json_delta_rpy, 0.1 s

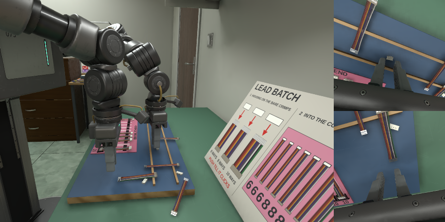R 534 -217 62, 0 0 -100, 31 -95 0, 22. L 610 -39 46, 0 0 -100, 44 -90 0, 19. Camera 750 -638 339, -16 95 -28, 98 18 2

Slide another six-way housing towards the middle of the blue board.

{"left": {"position": {"x": -0.2, "y": -0.3, "z": -3.4}}}
